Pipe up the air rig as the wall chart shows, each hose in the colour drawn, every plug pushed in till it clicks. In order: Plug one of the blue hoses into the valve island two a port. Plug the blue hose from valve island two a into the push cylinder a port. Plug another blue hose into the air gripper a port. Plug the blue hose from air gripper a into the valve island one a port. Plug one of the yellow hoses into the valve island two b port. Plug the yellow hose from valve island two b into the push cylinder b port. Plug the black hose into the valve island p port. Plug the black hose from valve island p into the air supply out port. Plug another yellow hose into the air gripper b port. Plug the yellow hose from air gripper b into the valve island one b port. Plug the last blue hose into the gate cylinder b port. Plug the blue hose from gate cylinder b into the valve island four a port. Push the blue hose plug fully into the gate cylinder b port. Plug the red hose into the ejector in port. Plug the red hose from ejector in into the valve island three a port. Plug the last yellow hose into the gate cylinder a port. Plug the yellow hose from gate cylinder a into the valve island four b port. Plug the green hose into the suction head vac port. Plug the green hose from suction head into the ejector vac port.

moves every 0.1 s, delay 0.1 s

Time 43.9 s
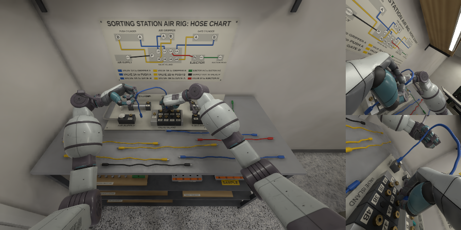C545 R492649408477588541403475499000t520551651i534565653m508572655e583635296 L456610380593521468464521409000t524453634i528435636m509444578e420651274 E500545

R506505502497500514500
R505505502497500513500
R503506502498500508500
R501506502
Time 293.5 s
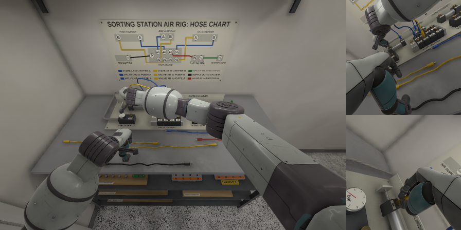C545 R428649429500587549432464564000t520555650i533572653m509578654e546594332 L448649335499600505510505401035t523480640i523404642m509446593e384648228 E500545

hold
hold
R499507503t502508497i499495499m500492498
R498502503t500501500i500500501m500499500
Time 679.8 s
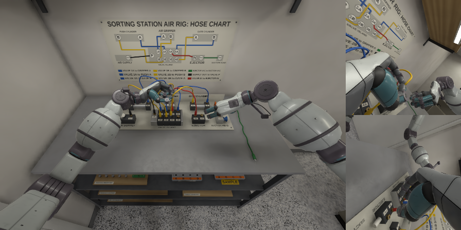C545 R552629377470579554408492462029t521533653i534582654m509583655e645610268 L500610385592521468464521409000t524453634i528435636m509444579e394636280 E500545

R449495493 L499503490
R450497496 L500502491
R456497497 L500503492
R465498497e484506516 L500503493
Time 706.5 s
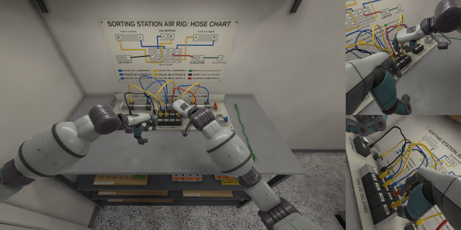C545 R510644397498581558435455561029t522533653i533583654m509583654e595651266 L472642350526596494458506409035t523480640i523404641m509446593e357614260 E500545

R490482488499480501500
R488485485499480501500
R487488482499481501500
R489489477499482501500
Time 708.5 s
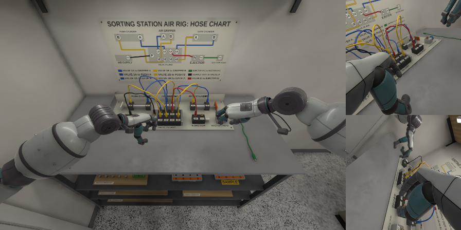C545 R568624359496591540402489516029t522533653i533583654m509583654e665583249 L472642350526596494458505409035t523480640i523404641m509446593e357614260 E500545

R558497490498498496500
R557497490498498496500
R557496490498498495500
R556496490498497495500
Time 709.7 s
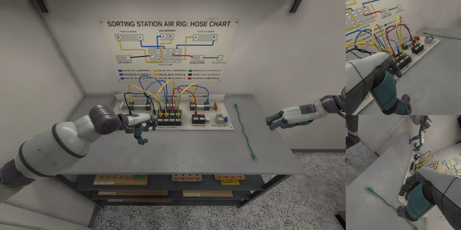C545 R620621349505593535400502508029t522533653i533583654m509583654e674542228 L472642350526596494458505409035t523480640i523404641m509446593e357614260 E500545

hold
B500497500
B500492500
R501500500 B500487500
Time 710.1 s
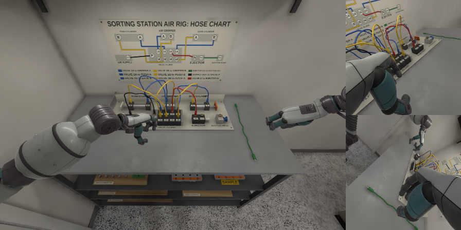C545 R620621349505593535400503508029t522533653i533583654m509583654e674542228 L472642350526596494458505409035t523480640i523404641m509446593e357614260 E500545

B500481500
B500476499
B500472499
B500468500
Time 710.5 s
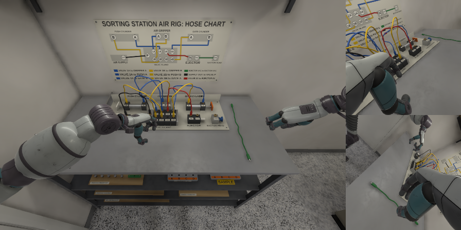C545 R620621349505593535400503508029t522533653i533583654m509583654e673542228 L472642350526596494458505409035t523480640i523404641m509446593e356614260 E500545

B500465500
B500463500
B499462499
B499462499
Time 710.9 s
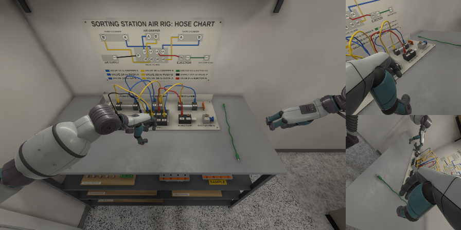C545 R620621349505593535400503508029t522533653i533583654m509583654e672542228 L472642350526596494458505409035t523480640i523404641m509446593e355614260 E500545

B500462499
B500463500
B500465500
B500469500
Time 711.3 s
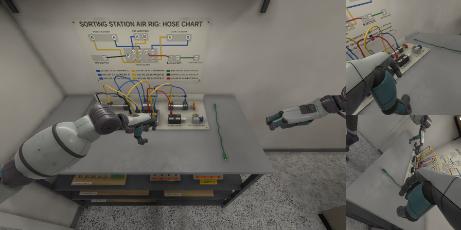C545 R620621349505593535400502508029t522533653i533583654m509583654e672542228 L472642350526596494458505409035t523480640i523404641m509446593e355614260 E500545

B500472500
B500477500
B500481500
B500487499
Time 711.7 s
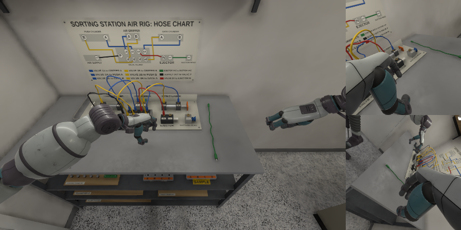C545 R619621349505593535400502508029t522533653i533583654m509583654e672542228 L471642350526596494458505409035t523480640i523404641m509446593e356614260 E500545

B500492500
hold
hold
hold
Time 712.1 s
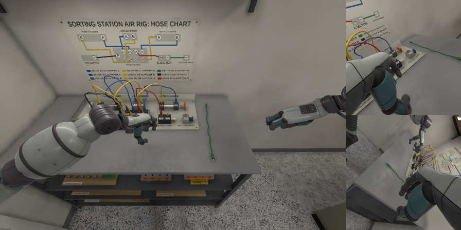C545 R619621349505593535400502508029t522533653i533583654m509583654e673542228 L471642350526596494458505409035t523480640i523404641m509446593e357614260 E500545

hold
hold
hold
L515498502501504500500t501497495i501503495
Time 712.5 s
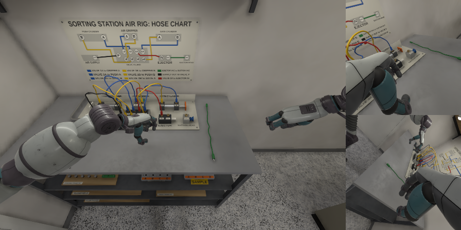C545 R620621349505593535400502508029t522533653i533583654m509583654e674542228 L472642350526596494458505409035t523480640i523404641m509446593e357614260 E500545

L530497503502507501500t502494494i502506494
L544496505502510502500t501491494i502509495
L550495506502512502500t500490497i501510498
L554494506503513501500t500492499i501510500
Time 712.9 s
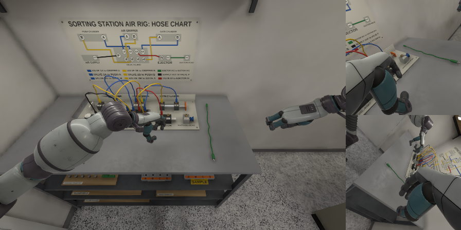C545 R620621349505593535400503508029t522533653i533583654m509583654e674542228 L485641352524597493449507414024t524473634i525411635m509446593e364618268 E500545

L554494506503513501500i500505500
L554493505503513501500t501499500i501505500
L554493506503513501500
L555494506503513501500t500499500
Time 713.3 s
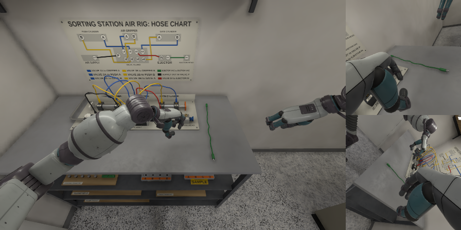C545 R620621349505593535400503508029t522533653i533583654m509583654e674542228 L507638354520598492433508426014t524467633i526419635m509446593e381623284 E500545

L555495506503513501500t500497500
L555494506503513501500t500496500
L554495507503513501500t500498499i500503499
L551495515503514501500t499500500i499500500
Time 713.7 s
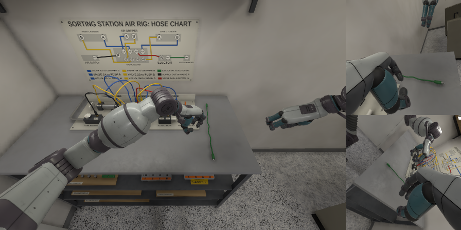C545 R620621349505593535400503508029t522533653i533583654m509583654e674542228 L530636357517598492420509440010t525464633i526421635m509446593e399624298 E500545

L545497525504516502500i500501500
L536499536504517502500t500499501i500498501
L526502545504518501500
L519504551504518501500
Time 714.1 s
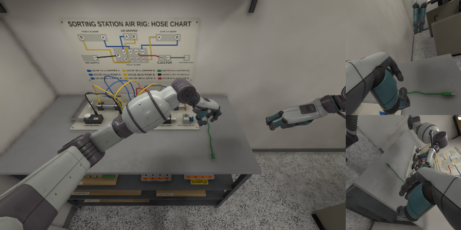C545 R620621349505593535400503508029t522533653i533583654m509583654e674542228 L547636368512599494408508461010t524464633i526422635m509446593e418618312 E500545

L516504554504518501500
L515504554504517501500
L515504552504517502500
L514504546505517502500
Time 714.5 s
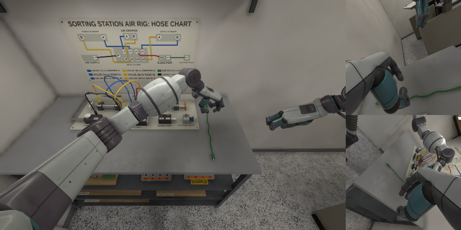C545 R620621349505593535400503508029t522533653i533583654m509583654e674542228 L553637390508600495401508486009t524463634i526421636m509446593e434608322 E500545

L512505540505517502500
L509513533504512501500
L508519527503507501500e534479508
L505524517502503501500e520484506
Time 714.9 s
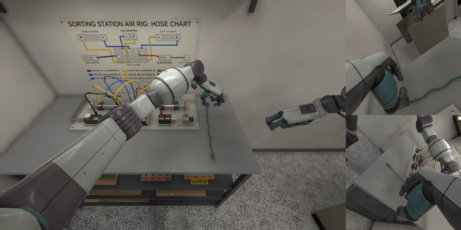C545 R620621349505593535400503508029t522533653i533583654m509583654e673542228 L558641406506600498400506508009t524463634i526421636m509446593e454597329 E500545

L502521510e508489504
L499516503e501498501
Le498500500
hold
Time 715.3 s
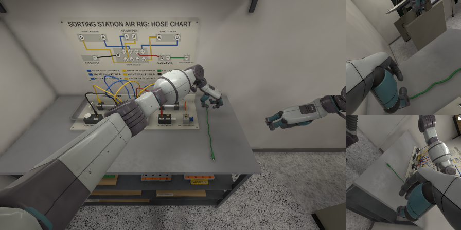C545 R620621349505593535400502508029t522533653i533583654m509583654e674542228 L559649409505600499401505510009t524463634i526421636m509446593e460592330 E500545

hold
hold
hold
L500511500500501500500e502500501
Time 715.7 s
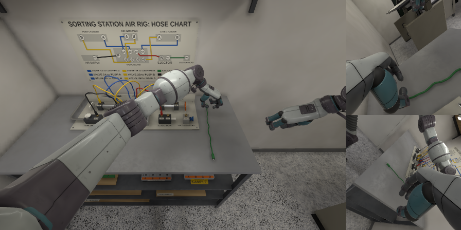C545 R620621349505593535400502508029t522533653i533583654m509583654e674542228 L559649410505600500401505509009t524463634i526421636m509446593e459592331 E500545

L500524500e504500500
L500534499499502500500e507500500
L500535500e509498500
L499533500500501500500e510499499
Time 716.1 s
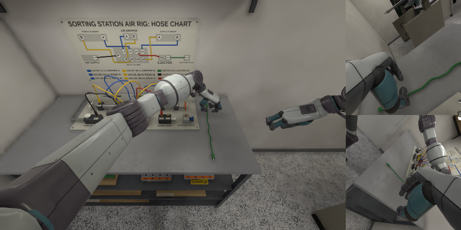C545 R620621349505593535400503508029t522533653i533583654m509583654e674542228 L559658409505600499401505511009t524463634i526421636m509446593e461592330 E500545

L499528500e510500498
L500521499e509500498
L500516499e507501499
L500509500
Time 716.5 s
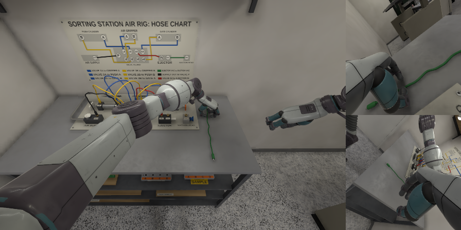C545 R620621349505593535400502508029t522533653i533583654m509583654e674542228 L559670409505600499401505512009t524463634i526421636m509446593e466592330 E500545

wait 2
L500501500
hold
L500502500t499501500
L500503500
hold
Li499500500
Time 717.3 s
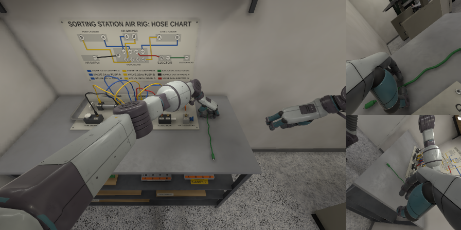C545 R620621349505593535400502508029t522533653i533583654m509583654e674542228 L559671409505600499401505512009t524463633i526421635m509446593e466592330 E500545

Lt499501501
hold
Rt500498500i500502500m500502500 L500502501t500500501i500502500
Rt500495500i500506500m500506500 Lt500496501i501505500
Rt500492500i500508500m500508500
Rt500494500i500506500 Li501505500
Lt500498500i500505500
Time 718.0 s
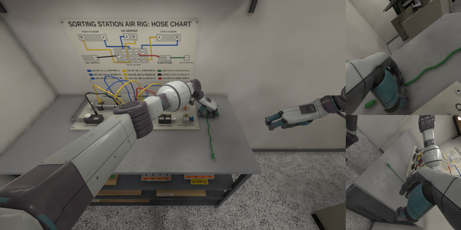C545 R620621349505593535400502508039t521529653i533588655m509588654e674542228 L558671410505600499401505512004t524460633i527425635m509446593e467592330 E500545

Lt500498500
Lt500497501i500504501
Lt500497501i501504501
Lt500496501i501504501
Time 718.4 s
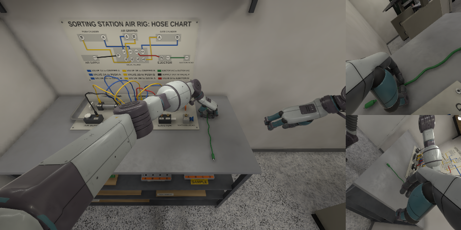C545 R620621349505593535400502508045t521526653i533591655m509591654e674542228 L558671410505600499401505512000t524458633i527430635m509446593e467592330 E500545

Lt500496500i501505500
Lt500496500i500505500
Lt500496500
L500503500t500500499i500501500
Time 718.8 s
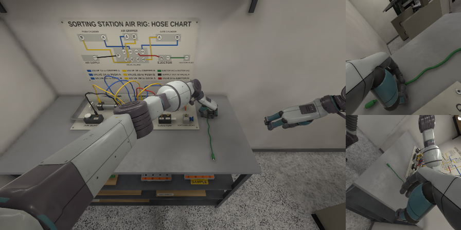C545 R620621349505593535400502508045t521526653i533591655m509591654e674542228 L559671410505600499401505512000t524454634i528434636m509446593e467592330 E500545

Lt501491495i502508495m500500498
Lt502482490i503516489m500501496
Lt503476486i504521485
Lm500500496
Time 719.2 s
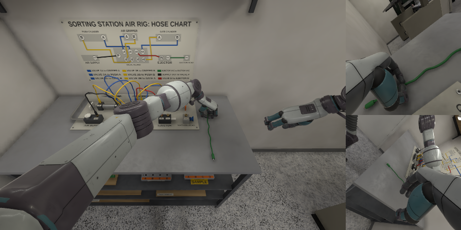C545 R620621349505593535400502508045t521526653i533591655m509591654e674542228 L559671410505600499401505512000t525454633i529435635m509446591e467592330 E500545

Lm500500496
L500500500m500500496
L500487498m500500496e487493505
L499472495m500500496e474488508
